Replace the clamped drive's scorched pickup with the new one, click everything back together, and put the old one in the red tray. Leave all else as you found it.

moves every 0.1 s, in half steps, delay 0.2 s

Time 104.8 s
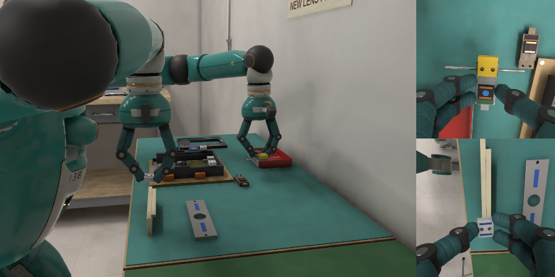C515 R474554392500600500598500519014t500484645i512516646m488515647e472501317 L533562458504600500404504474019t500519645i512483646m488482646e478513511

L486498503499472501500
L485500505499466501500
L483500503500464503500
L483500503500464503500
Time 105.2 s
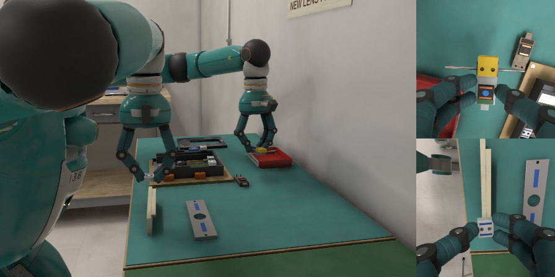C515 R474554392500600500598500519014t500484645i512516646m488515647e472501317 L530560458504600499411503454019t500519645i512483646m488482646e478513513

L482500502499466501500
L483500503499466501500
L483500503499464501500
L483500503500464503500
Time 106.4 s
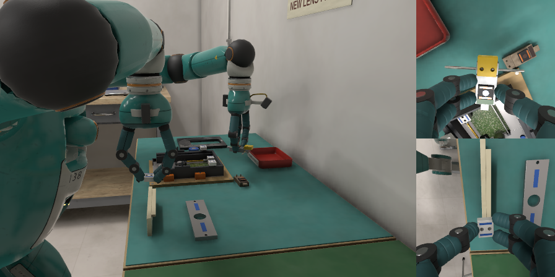C515 R474554392500600500598500519014t500484645i512516646m488515647e472501317 L518560460499600499474499403019t500519645i512483646m488482646e475514520

L483500503500464503500
L483500503501466501500
L483500503501464501500
Rm500494497 L483500503500464503500
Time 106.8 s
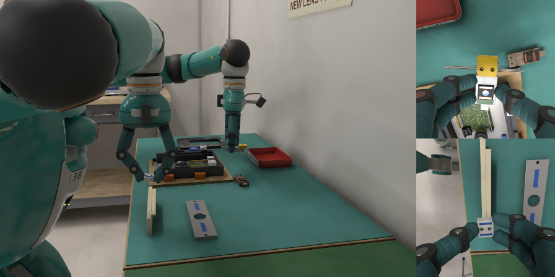C515 R474554392500600500598500519014t500484645i512516646m488515647e472501317 L515560461498600499501499400019t500519645i512483646m488482646e474514523

L483500503500464503500
L483500503501464501500
L483500503503464503500
L483500503503466503500
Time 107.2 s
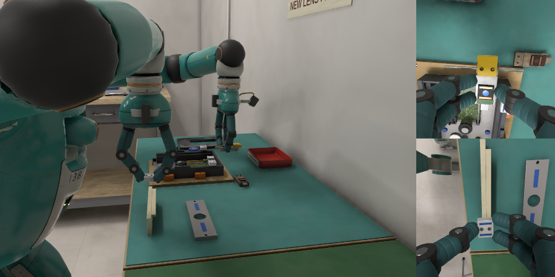C515 R474554392500600500598500519014t500484646i512516646m488515646e472501317 L511560462497600499529500404019t500519645i512483646m488482646e473514525

L483500503501466501500
L483500503501464501500
L484500502501464501500
L484500502501464501500
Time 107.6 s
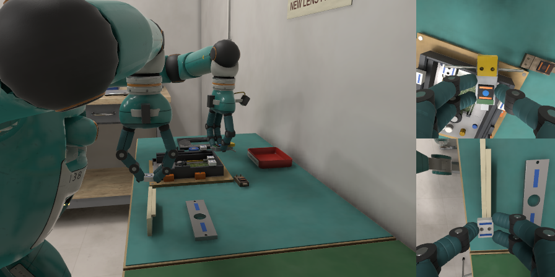C515 R474554392500600500598500519014t500484646i512516646m488515646e472501317 L507560462496600499553502415019t500519645i512483646m488482646e472514527

L483498503502464504500
L483498503502466504500
L483500503501466501500
L483500503503464500500
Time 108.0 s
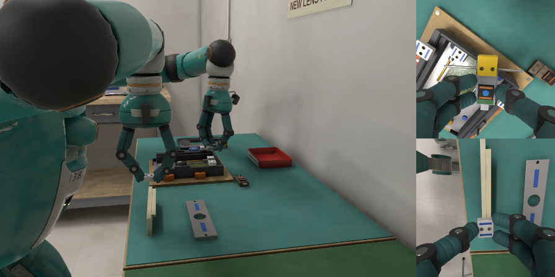C515 R474554392500600500598500519014t500484646i512516646m488515646e472501317 L503560463494600499574504433019t500519645i512483646m488482646e471514528

L483500503503464503500
L483500503503464503500
L483500503503466503500
L483500503503466503500
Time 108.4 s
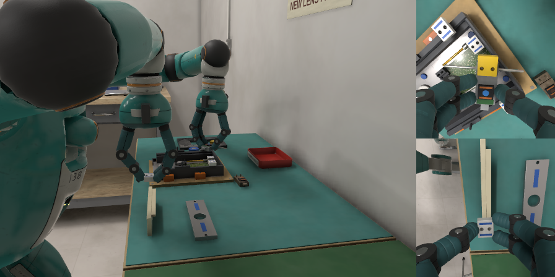C515 R474554392500600500598500519014t500484646i512516646m488515646e472501317 L499560464493600499590506456019t500519645i512483646m488482646e470514530

L483500503503464503500
L483500503503464503500
L483500503504464501500
L483500503504464501500
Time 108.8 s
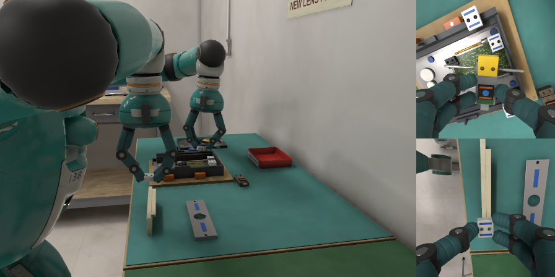C515 R474554392500600500598500519014t500484646i512516646m488515646e472501317 L495560464491600498598508482019t500519645i512483646m488482646e469513532

Rt500507497m500495499 L483500503503466503500
L484500502503468503500
L489502503501474501500
L490508502501480501500
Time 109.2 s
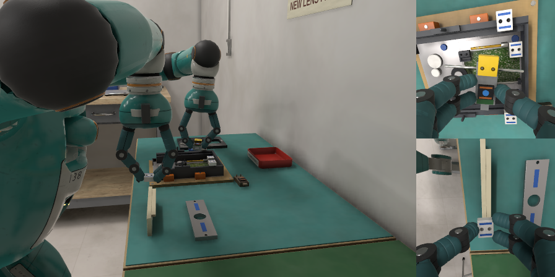C515 R474554392500600500598500519014t500485645i512516646m488515646e472501317 L492560465490600499599510508019t500519645i512483646m488482646e468513534

L493522502501486501500
L496536502501492501500
L497540500500496500500
L500536500
